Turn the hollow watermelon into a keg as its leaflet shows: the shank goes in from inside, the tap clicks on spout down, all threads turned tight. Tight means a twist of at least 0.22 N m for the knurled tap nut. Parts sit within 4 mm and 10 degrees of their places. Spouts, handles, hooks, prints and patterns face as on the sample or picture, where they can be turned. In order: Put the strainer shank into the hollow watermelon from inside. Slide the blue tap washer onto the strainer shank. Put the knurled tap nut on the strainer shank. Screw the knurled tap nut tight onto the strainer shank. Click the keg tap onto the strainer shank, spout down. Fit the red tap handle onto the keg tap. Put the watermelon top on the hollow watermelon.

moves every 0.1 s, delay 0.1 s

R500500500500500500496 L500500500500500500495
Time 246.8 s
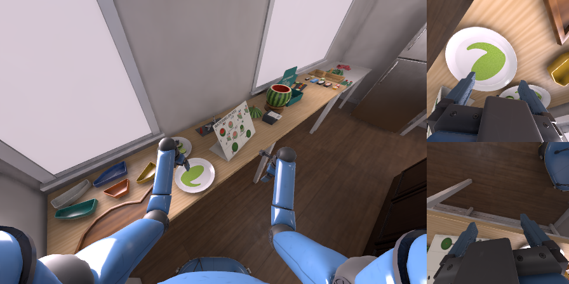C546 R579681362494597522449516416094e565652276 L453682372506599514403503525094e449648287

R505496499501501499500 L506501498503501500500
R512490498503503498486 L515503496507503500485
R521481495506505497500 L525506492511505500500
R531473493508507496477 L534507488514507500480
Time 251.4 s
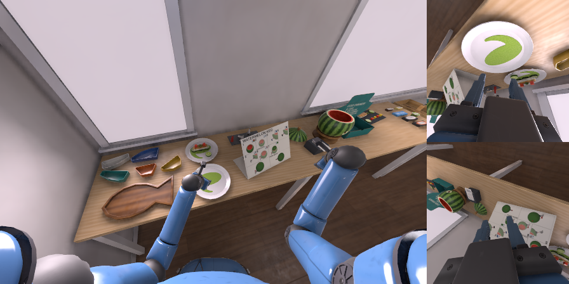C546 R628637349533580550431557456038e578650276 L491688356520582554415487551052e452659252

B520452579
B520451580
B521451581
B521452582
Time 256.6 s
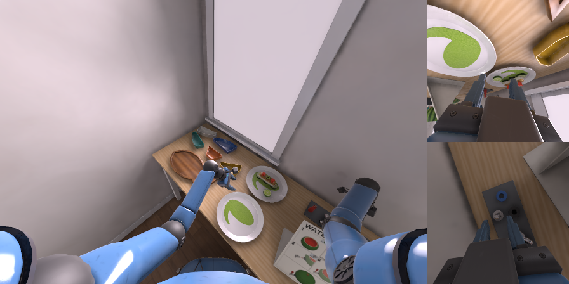C546 R684701303523591465417500444038e605636278 L533699353558581503518483597052e465650279

R501507500
R503515498
R505523495
R506527492
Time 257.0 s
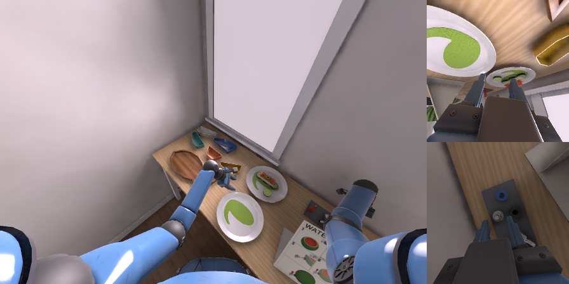C546 R685705302523591465417500444038e607635278 L534699353558581503518483597052e465650279

R506523492
R505516494
R502508497
hold
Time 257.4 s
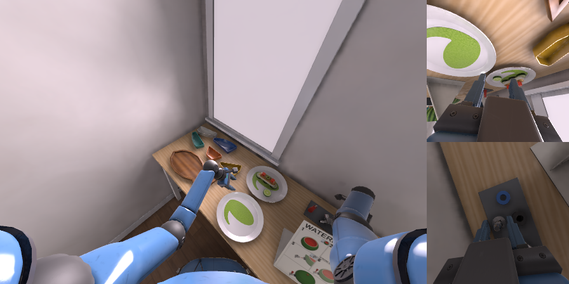C546 R687715299523591465417499444038e611631279 L533699353558581503518483597052e465650279

hold
R499500500500500500462
hold
hold
hold
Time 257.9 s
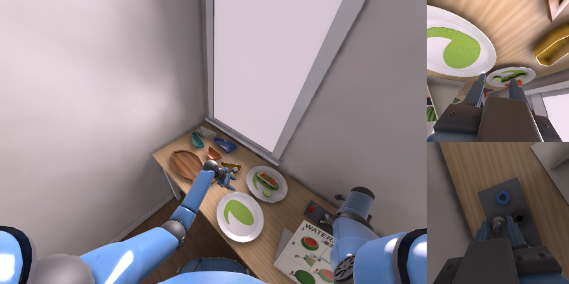C546 R687715299523591465417500444038e612630279 L534699353558581503518483597052e465650279

R500499499
hold
hold
hold
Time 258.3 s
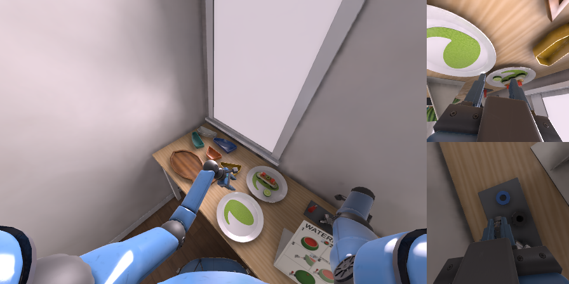C546 R687715299523591465417500444015e611631279 L533699353558581503518483597052e465650279

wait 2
R501489501 L501492495503501499500
R501478501 L503482489507502497500
R498472500 L505471481510503495500
R496471500501501500500 L506463475512503493500
